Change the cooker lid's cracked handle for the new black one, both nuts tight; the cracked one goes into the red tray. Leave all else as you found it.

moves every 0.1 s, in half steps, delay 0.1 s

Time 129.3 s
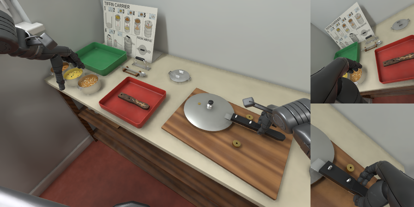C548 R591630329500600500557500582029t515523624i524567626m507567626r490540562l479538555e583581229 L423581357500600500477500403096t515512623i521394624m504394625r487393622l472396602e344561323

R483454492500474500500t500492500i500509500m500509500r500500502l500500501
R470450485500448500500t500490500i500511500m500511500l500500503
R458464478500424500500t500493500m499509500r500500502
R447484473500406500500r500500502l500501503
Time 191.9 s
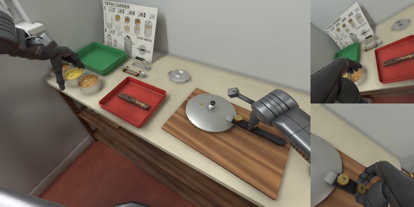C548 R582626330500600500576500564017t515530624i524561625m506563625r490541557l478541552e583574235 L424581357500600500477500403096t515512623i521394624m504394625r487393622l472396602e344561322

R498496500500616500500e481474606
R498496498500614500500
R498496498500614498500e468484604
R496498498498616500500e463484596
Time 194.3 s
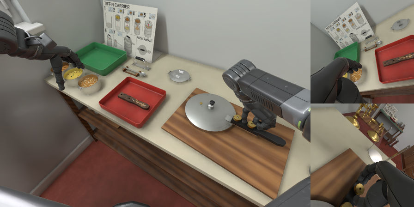C548 R582625330500600500593500463035t515522624i524572626m507572626r490540561l478540555e573559267 L423581357500600500477500403096t515512623i521394624m504394625r487393622l472396602e344561322

R498498498500386500500r500501503l501500504
R500498498500386500500r500500502
R500496498500386500500r500500502
R500496498500388500500l500500501
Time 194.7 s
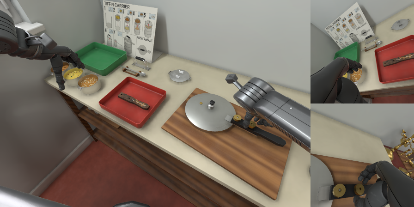C548 R582625331500600499591500542035t515522624i523572626m507572626r490541565l479539559e580564247 L423581357500600500477500403096t515512623i521394624m504394625r487393622l472396602e344561322

R500498498502394500500
R500498498502398500500
R502498498502406500500
R502496500500412502500
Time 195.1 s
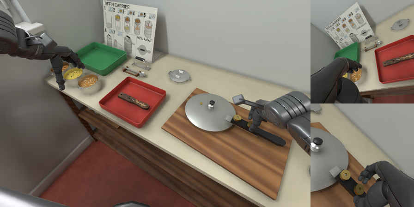C548 R581625330501600499539500592035t515522624i523572626m507572626r490541566l479539560e583572231 L424581357500600500477500403096t515512623i521394624m504394625r487393622l472396602e344561322

R502496500500416502500
R500496500500416502500
R500498498500414500500
R500496498500410500500
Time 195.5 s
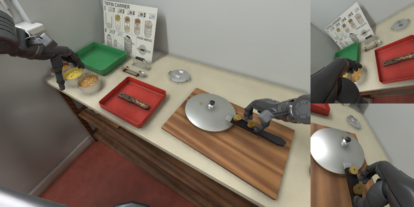C548 R582625330500600499480501598035t515522624i523572626m507572626r490541566l479539560e583574229 L424581357500600500477500403096t515512623i521394624m504394625r487393622l472396602e344561322

R498496498500402500500
R498498500500394500500e492506585
R498502500500388500500
R498506498500384502500
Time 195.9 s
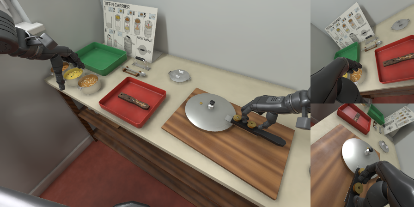C548 R582625330501600500422501563035t515522624i523572626m507572626r490541566l479539560e582573242 L424581357500600500477500403096t515512623i521394624m504394625r487393622l472396602e344561322

R496504498500382500500e466498626
R496502498500408500500
R496498498498452500500
hold
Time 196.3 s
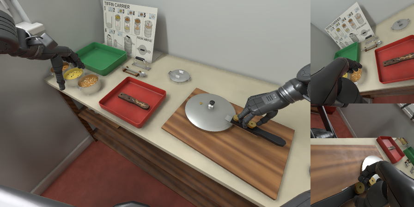C548 R582626331500600501400500498035t515522624i523572626m507572626r490541566l479539560e577574264 L423581358500600500477500403096t515512623i521394624m504394625r487393622l472396602e344561322

hold
R500498498500500498500
Rt500502500i500496500m500497500
R500498498500504498500t500505500i500494500m500494500
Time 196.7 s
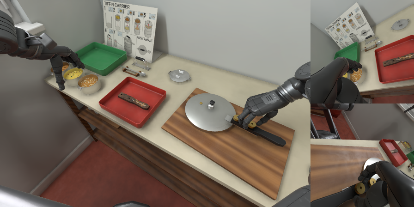C548 R582626330500600500400500495035t515522624i523572626m507572626r490541566l479539560e576574266 L424581357500600500477500403096t515512623i521394624m504394625r487393622l472396602e344561322

R500498496500508498500i500494500
R500498496500510500500t500504501i500494500m500494500
R498496496500510500500t500504500i500494500m500494500
R498498498500510500500t500504500i500496500m500494500
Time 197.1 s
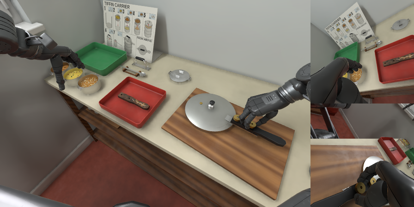C548 R582626330500600500400500500024t515527625i524565626m507566626r490541566l479539560e577574264 L423581357500600500477500403096t515512623i521394624m504394625r487393622l472396602e344561322

R498498498502510500500t500506499i500499499m500500499
R500498498500510500500t501504499i500496499m499497498
R500498498500518500500t501512497i499492498m499493497r500500498l500500498
R498498498500550498500t503519494i498488497m499488496r500500497e517496448
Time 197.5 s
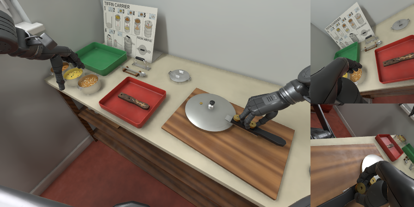C548 R582626330500600500400500508020t514529624i524563626m506564625r490541566l479539560e578574262 L423581357500600500477500403096t515512623i521394624m504394625r487393622l472396602e344561322

R498496498502586498500t503521493i498487496m499488496l501500497
R500496498502608500500t503521493r500500497
R500496498502614502500r500500497l501501498
R500496498502610502500l501501498
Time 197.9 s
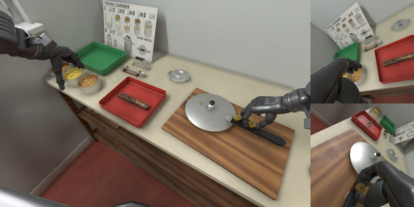C548 R582626330501600499422501562017t514530624i525562626m505563625r490540562l479539556e582574247 L423581357500600500477500403096t515512623i521394624m504394625r487393622l472396602e344561322

R498496498502602500500r500500497l500500498
R498496498502594500500l500500498
R498496498502588500500
R498496498502586500500r500501497l500501498
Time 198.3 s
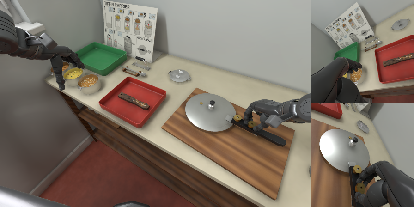C548 R582626330500600499480501598017t514530624i525562626m505562626r490540559l479540554e583576231 L423581357500600500477500403096t515512623i521394624m504394625r487393622l472396602e344561322

R498496500502586498500e501496492
R498496500502588498500
R498496500500590500500r500501499l500501499
R498498498500598500500e501482550
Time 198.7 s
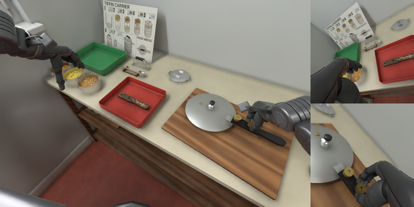C548 R582626330501600500538500592017t514530624i525562626m505562626r490541557l478541552e583576228 L424581357500600500477500403096t515512623i521394624m504394625r487393622l472396602e344560322

R498498500500606500500
R498496500502612500500i497487495r499501499l500500499e493468589
R498496500502614500500
R500496498500616498500
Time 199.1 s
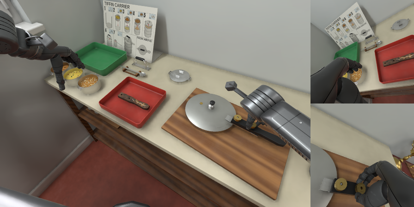C548 R582626330500600501590500543017t514530624i524561626m505562626r490542556l478542551e582572241 L423581357500600500477500403096t515512623i521394624m504394625r487393622l472396602e344561322

R498498498498616500500e472482605
R498496498498616500500
R498498498498614500500e461484596
R496498498500614500500e458476585
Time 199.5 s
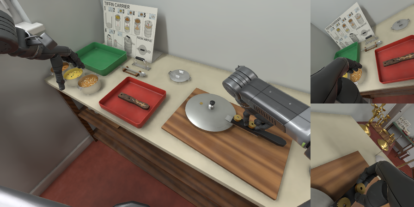C548 R582626330501600500594500465017t514529624i524561625m505562625r490543556l478542551e578568261 L423581357500600500477500403096t515512623i521394624m504394625r487393622l472396602e344560322

R496498498500614500500e454468579
R498496498500614500500e457484571
R498496500500600500500e463494556
R498496500500560500500
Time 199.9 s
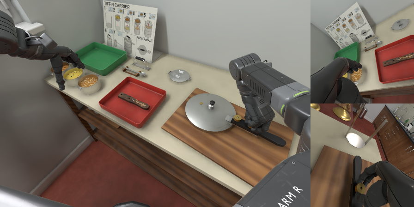C548 R582626330501600500540499408017t514530624i524561625m505562625r490543556l478542551e569564276 L423581357500600500477500403096t515512623i521394624m504394625r487393622l472396602e344561322

hold
hold
R498496498502496500500t503520493i498489496m500491496
R498498498502492500500t501509498i499495499m500496499
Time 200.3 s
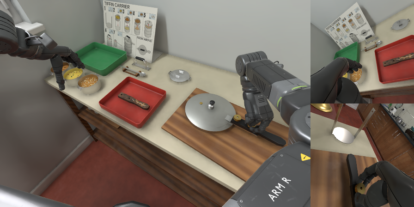C548 R582626330501600500524499403017t514530624i524561625m505562625r490543556l478542551e567564280 L423581357500600500477500403096t515512623i521394624m504394625r487393622l472396602e344561322

R498496498500490500500t500499500i500501500m500501500
R498496498500482500500
R498494498500448500500t499498500i500501500m500502500
R498492498500412500500t499498500i500501500m500502500e520476460
